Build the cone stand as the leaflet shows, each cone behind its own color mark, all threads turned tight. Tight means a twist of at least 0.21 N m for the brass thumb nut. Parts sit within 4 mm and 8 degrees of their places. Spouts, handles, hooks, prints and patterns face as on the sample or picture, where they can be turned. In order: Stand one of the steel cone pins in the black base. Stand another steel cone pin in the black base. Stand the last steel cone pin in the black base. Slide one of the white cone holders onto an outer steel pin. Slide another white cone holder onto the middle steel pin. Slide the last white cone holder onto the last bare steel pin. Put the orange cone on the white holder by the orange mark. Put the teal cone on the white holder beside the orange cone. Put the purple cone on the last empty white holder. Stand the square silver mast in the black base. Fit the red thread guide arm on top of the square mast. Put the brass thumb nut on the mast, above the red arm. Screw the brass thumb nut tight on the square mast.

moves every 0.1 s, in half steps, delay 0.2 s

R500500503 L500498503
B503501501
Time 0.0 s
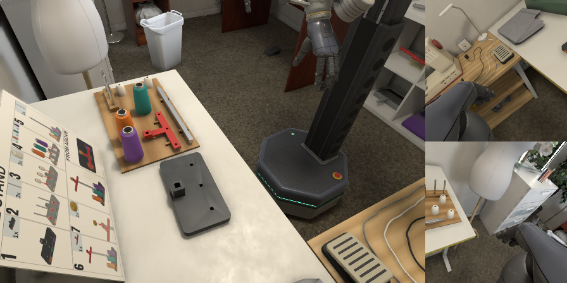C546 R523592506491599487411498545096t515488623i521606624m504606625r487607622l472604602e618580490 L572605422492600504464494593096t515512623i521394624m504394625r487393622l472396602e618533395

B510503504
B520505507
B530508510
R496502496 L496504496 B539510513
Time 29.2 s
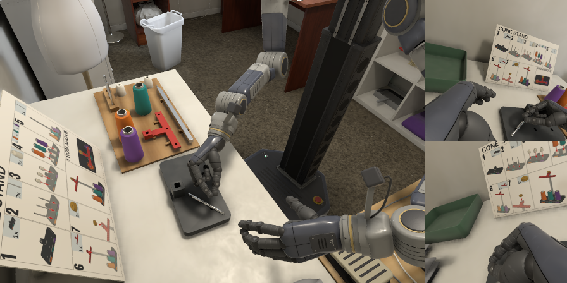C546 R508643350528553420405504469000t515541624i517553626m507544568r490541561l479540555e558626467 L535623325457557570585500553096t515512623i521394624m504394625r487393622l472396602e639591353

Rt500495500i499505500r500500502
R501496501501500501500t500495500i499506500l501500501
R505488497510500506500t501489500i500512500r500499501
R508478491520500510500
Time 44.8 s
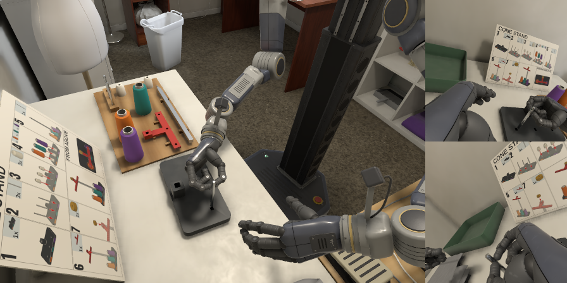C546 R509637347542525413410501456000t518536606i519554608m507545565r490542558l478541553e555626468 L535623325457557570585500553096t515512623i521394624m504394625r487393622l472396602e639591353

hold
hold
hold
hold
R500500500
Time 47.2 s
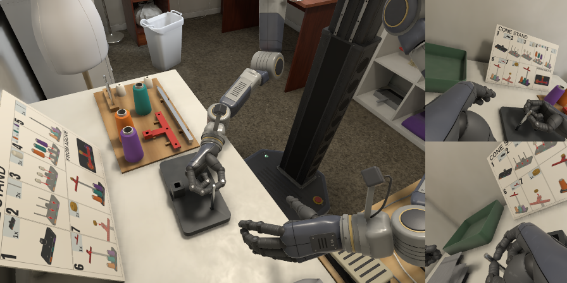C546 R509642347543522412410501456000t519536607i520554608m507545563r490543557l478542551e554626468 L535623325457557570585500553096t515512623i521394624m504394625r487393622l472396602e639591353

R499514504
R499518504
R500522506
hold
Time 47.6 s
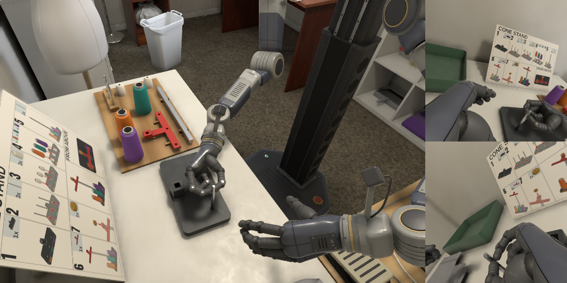C546 R508642347543522412410501456000t520536607i520554608m507545563r490543556l478542551e554626468 L535623325457557570585500553096t515512623i521394624m504394625r487393622l472396602e639591353

hold
hold
R500512506t499519488i502484489
R500516506t499520487i503483488
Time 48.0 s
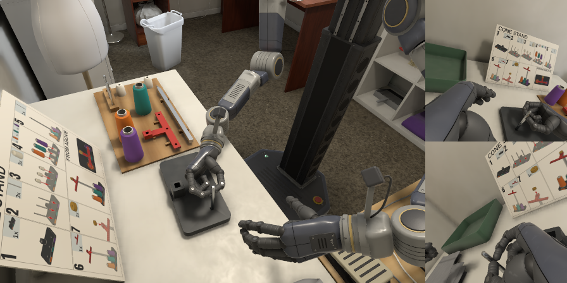C546 R508644347543522412410501456000t521536607i520554608m507545563r490543556l478542551e554626468 L535623325457557570585500553096t515512623i521394624m504394625r487393622l472396602e639591353

R499518504t499520486i503483487
R500520506
R500518506
hold
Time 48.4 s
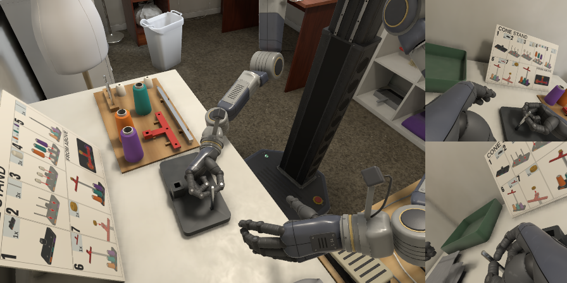C546 R508645347543522412410501456000t521536607i519554608m507545563r490543556l478542551e553626467 L535623325457557570585500553096t515512623i521394624m504394625r487393622l472396602e639591353

R502512504
hold
Rt499515491i503486491
R502506504t499505497i501495497
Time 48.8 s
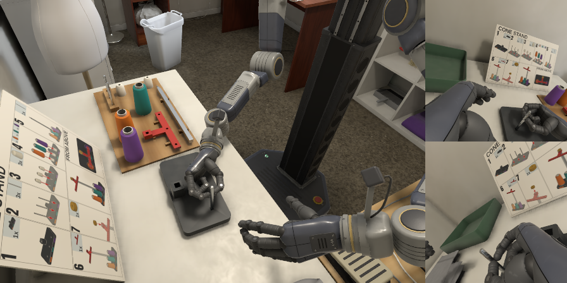C546 R508646347543522412410501456000t521536607i519554608m507545563r490543556l478542551e553626467 L535623325457557570585500553096t515512623i521394624m504394625r487393622l472396602e639591353

R502502504t500499500i500501500
R502500504t500498500i500502500
R502496504t500496500i500503500
R499480507t500495500i499505500
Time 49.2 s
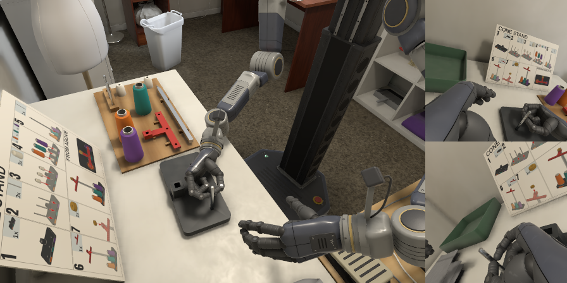C546 R508647347543523413410501456000t521536607i519554608m507545563r490543556l478542551e553626467 L535623325457557570585500553096t515512623i521394624m504394625r487393622l472396602e639591353

R495468512t499495501i499508500m500499505r500498503l501499504
R495462514t498497500m500498507r500499503l500499503
R495462512t497499500m500498507r500498506l501498505
R499476507t498500499m499500506r500499504l500500503
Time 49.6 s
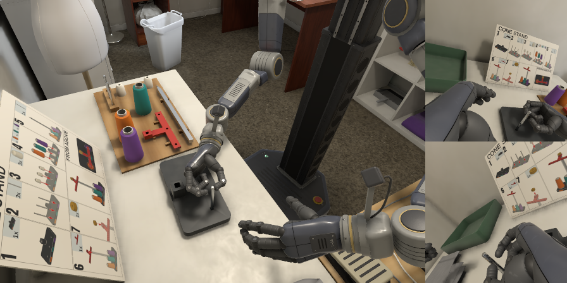C546 R508644348543523413410502456006t521531607i518560608m507544564r490543557l478541552e554627469 L535623325457557570585500553096t515512623i521394624m504394625r487393622l472396602e639591353

R499492504m499501504l500501503
Rm500501503r500500502l500500502
Rr500500502
hold
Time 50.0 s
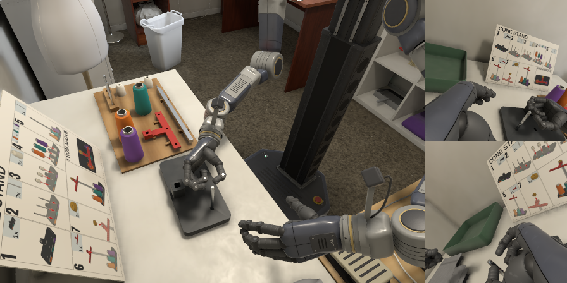C546 R507639350543523413410502456009t518530606i518564608m506543573r490541562l478541557e554627470 L535623325457557570585500553096t515512623i521394624m504394625r487393622l472396602e639591353

Rt500497505i499504506r500499501l501500501
Rt500486514i497517515r500499501
Rt501475518i497532516r500499501l501500501
Rt499466511i499534507r500500501l500499501
Rt498472503r500500501
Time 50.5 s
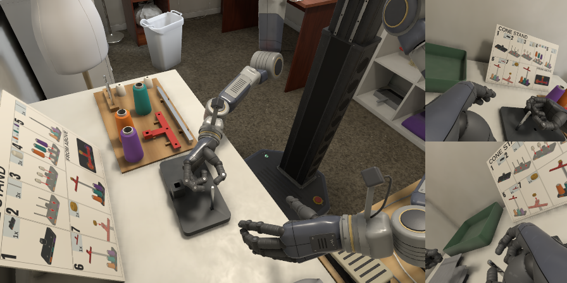C546 R507639350543523413410502456017t518525613i516571617m507543574r490540565l479540559e554627470 L535623325457557570585500553096t515512623i521394624m504394625r487393622l472396602e639591353

Rt497484498i501509498
hold
Ri500501500
hold
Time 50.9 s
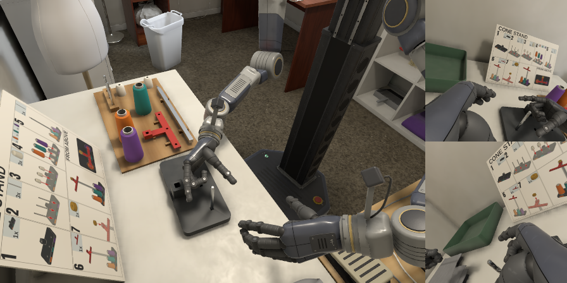C546 R507639350543523413410502456068t517491624i515604624m507543574r490540566l478539560e554627470 L535623325457557570585500553096t515512623i521394624m504394625r487393622l472396602e639591353

hold
hold
hold
R485492526501506499500t500512502i500488502
R468486552504514498500t500517502i500483502
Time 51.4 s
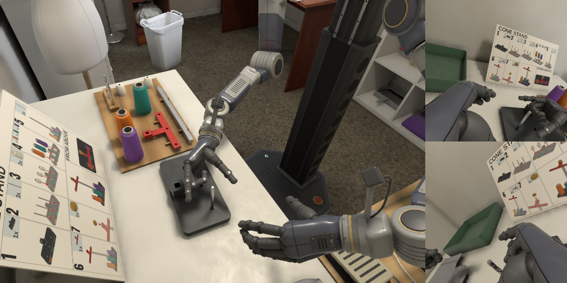C546 R507639350543523413410502456071t515488623i515606624m507543574r490540566l478539560e554627470 L535623325457557570585500553096t515512623i521394624m504394625r487393622l472396602e639591353

R455480572507518501500t500515501i500485501
R446476583508520499500t500510500i500489500
R442476587508524499500t500510500i500490500
R442478587508524499500t500513500i500489500
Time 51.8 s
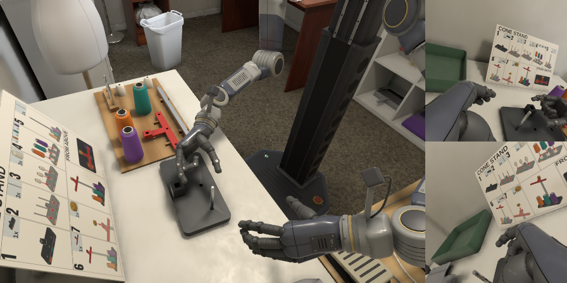C546 R501637359535525410407503464048t516503625i515589626m507543574r490540566l478539560e556630476 L535623325457557570585500553096t515512623i521394624m504394625r487393622l472396602e639591353

R442478587508522499500i500489500
R442478587508522499500t500509500i500488500
R442478587508524499500t500509500i500489500
R442478587508524499500t500510500i500494500e505500510
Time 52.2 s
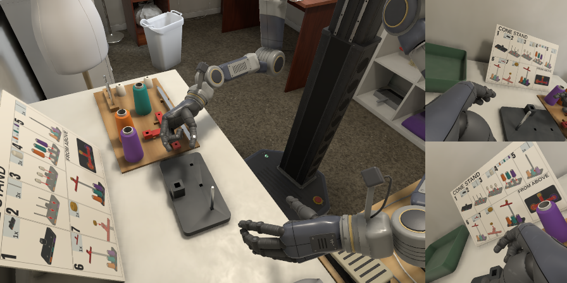C546 R485632380517532407402506484026t515518625i515574626m507543574r490540566l478539560e558632484 L535623325457557570585500553096t515512623i521394624m504394625r487393622l472396602e639591353

R442478587508522499500t500504499i500494499
R443478586510522498500t501514496i502484495m500500498r500501498l501500498
R440478586510524498500t500503499i500496499m499500500r500501500l501500500
R440476586508524499500t500508498i501494498m500500499r500500499l500500499
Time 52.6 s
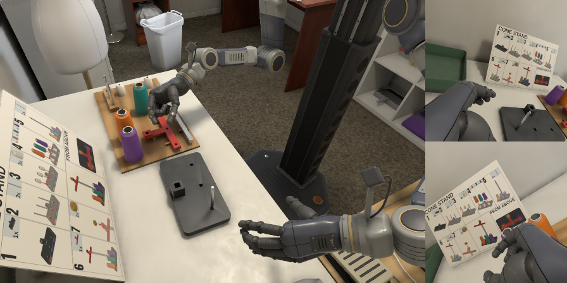C546 R471627399501539408400507502012t516527624i516564625m507543574r490540566l478539560e559632488 L535623325457557570585500553096t515512623i521394624m504394625r487393622l472396602e639591353

R442478587508524499500t499496502i498509503m500500501r500500501l500500501
R443478586508522499500i499507502m500500501
R440478586508522499500
R440478586508524499500t500498500
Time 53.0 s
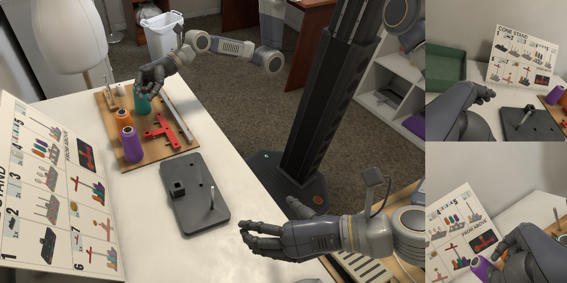C546 R458623418485545412402507520005t515532624i516561625m506544573r490540565l479539559e558632486 L535623325457557570585500553096t515512623i521394624m504394625r487393622l472396602e639591353

R442478584508524499500e474484448
R442478584510524501500
R440478586511524499500
R442480587510524498500
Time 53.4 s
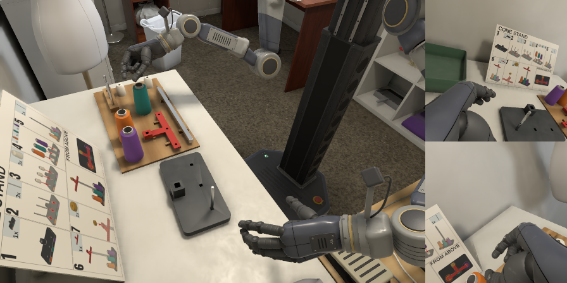C546 R444618436471551419407505537010t515529624i516564625m506544574r490540566l479539560e553630477 L535623325457557570585500553096t515512623i521394624m504394625r487393622l472396602e639591353

R440484586508522499500
R442494584510522501500
R445518580508522499500
R453546568506520500500
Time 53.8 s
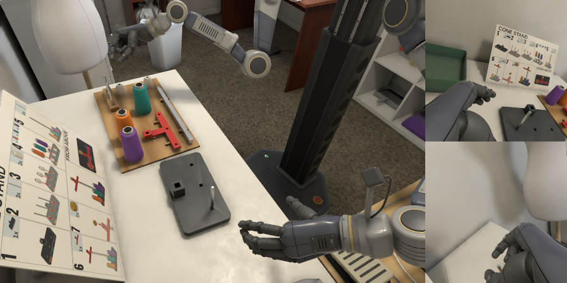C546 R430615455458557429415503553010t515529624i516564625m506544574r490540566l479539560e543625468 L535623325457557570585500553096t515512623i521394624m504394625r487393622l472396602e639591353

R470572540504512501500
R485588514503506500500
R490576494
R488552484
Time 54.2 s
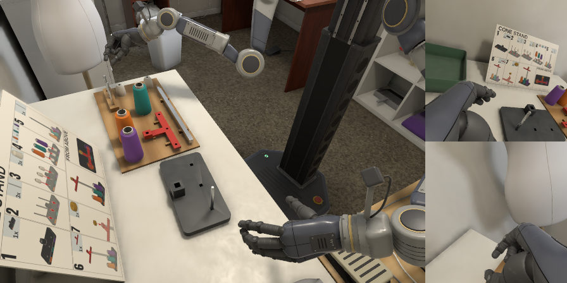C546 R421624467451560437421500562010t515529624i516564625m506544574r490540566l479539560e539625469 L535623325457557570585500553096t515512623i521394624m504394625r487393622l472396602e639591353

R491526486
hold
hold
hold
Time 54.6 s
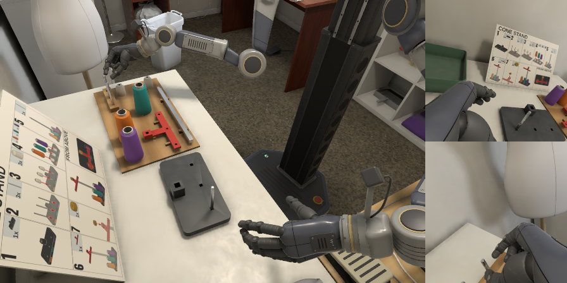C546 R419637464450560438422500563010t515529624i516564625m506544574r490540566l479539560e541626471 L535623325457557570585500553096t515512623i521394624m504394625r487393622l472396602e639591353

R496504496
R488510489
R486514485499500501500
R488512487
R493506493
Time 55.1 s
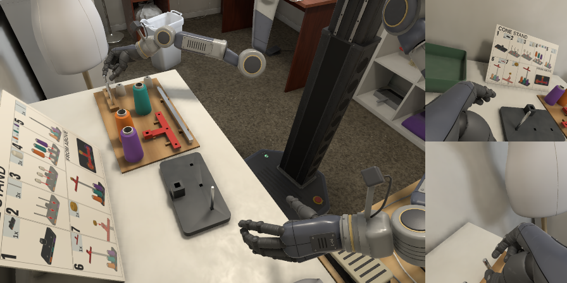C546 R418638463450560438422500563010t515529624i516564625m506544574r490540566l479539560e540626470 L535623325457557570585500553096t515512623i521394624m504394625r487393622l472396602e639591353

hold
hold
Rt500504500i500496500
Rt500505500i500495500
Ri500495500
